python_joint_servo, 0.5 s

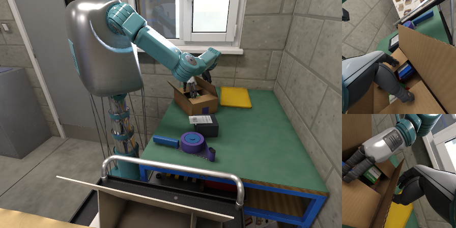R joints 41 37 -45 83 72 -55 -57, 531 -194 999, 28 -4 -96, 27 96 4, 30, tips 14 24 124, 21 69 125, 4 69 125. L joints 59 -10 -85 42 92 -50 -59, 422 -142 930, 0 0 -100, 13 99 0, 96, tips 16 9 122, 21 -104 125, 4 -107 125. Torso joints 472. Base. Camera -238 -1043 1409, 44 75 -49, 86 -52 -3
right.servo_j([0.719, 0.651, -0.781, 1.450, 1.262, -0.963, -0.991])
right.gripper.move(0.030)
right.move_thumb(0.014, 0.024, 0.124)
right.move_index(0.021, 0.069, 0.125)
right.move_middle(0.004, 0.069, 0.125)
left.servo_j([1.034, -0.175, -1.480, 0.729, 1.612, -0.865, -1.032])
left.gripper.move(0.096)
left.move_thumb(0.016, 0.009, 0.122)
left.move_index(0.021, -0.104, 0.125)
left.move_middle(0.004, -0.107, 0.125)
torso.move(0.472)
base.move(0.000, 0.000, 0.000)

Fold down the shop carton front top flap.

right.servo_j([0.771, 0.541, -0.797, 1.149, 1.452, -1.153, -1.101])
right.move_thumb(0.016, 0.024, 0.125)
right.move_index(0.022, 0.069, 0.125)
right.move_middle(0.004, 0.069, 0.126)
left.servo_j([1.032, -0.179, -1.477, 0.718, 1.616, -0.865, -1.043])
left.move_thumb(0.015, 0.007, 0.123)
left.move_index(0.021, -0.106, 0.124)
left.move_middle(0.004, -0.108, 0.125)
